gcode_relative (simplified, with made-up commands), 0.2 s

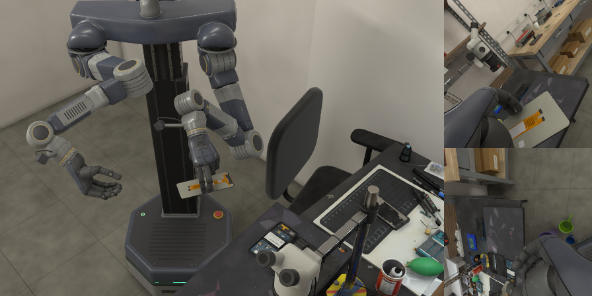R 563 -51 1120, 1 99 -11, 40 -10 -91, 21, tips 15 29 124, 21 65 125, 4 64 125, -12 65 122, -28 67 109. L 469 173 1031, 21 9 -97, -92 -32 -23, 62, tips 14 -9 124, 24 -84 126, 6 -87 126, -10 -42 56, -22 -42 51. Camera 1492 278 2074, -75 -3 -66, -2 100 -2

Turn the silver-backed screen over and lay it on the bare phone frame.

T1 G91 G1 X5.0 Y8.4 Z3.5 A2.2 B1.3 C-1.8 S20.2
T2 G91 G1 X25.3 Y-20.9 Z33.1 A1.1 B-1.2 C-5.7 S47.4
